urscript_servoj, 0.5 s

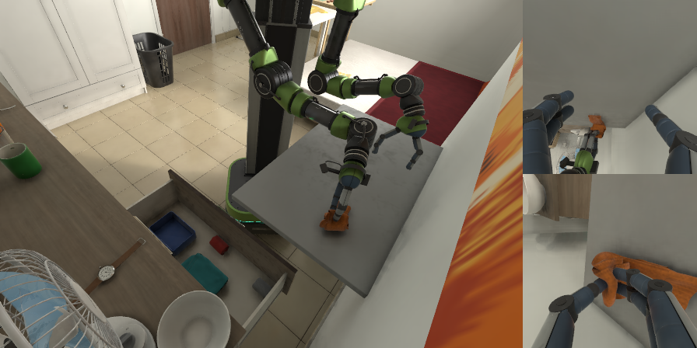R joints -45 37 56 -72 -67 -99, 676 137 910, 52 -20 -83, -78 29 -56, 4, tips 0 -9 145, 12 12 146, -12 12 146. L joints 41 -13 129 21 -67 -156, 442 378 921, 47 -36 -81, 63 78 1, 100, tips 0 59 145, 12 -58 146, -12 -58 147. Torso joints 619. Base. Camera 1072 -115 1487, -68 6 -73, 1 100 7
servoj([-0.7860, 0.6373, 0.9689, -1.2570, -1.1753, -1.7342]) # right
rq_move(248) # right
set_thumb([0.000, -0.009, 0.145]) # right
set_index([0.012, 0.012, 0.146]) # right
set_middle([-0.012, 0.012, 0.146]) # right
servoj([0.7099, -0.2236, 2.2437, 0.3651, -1.1727, -2.7209]) # left
rq_move(53) # left
set_thumb([0.000, 0.059, 0.145]) # left
set_index([0.012, -0.058, 0.146]) # left
set_middle([-0.012, -0.058, 0.147]) # left
set_torso([0.619])
set_base([0.000, 0.000, 0.0000])

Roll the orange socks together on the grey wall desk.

servoj([-0.8438, 0.6289, 0.8966, -1.4719, -1.2330, -1.5605]) # right
rq_move(255) # right
set_thumb([0.000, -0.002, 0.142]) # right
set_index([0.012, 0.007, 0.144]) # right
set_middle([-0.012, 0.006, 0.144]) # right
servoj([0.7091, -0.2236, 2.2434, 0.3644, -1.1720, -2.7203]) # left
rq_move(52) # left
set_middle([-0.012, -0.058, 0.146]) # left
set_base([0.000, 0.000, 0.0003])
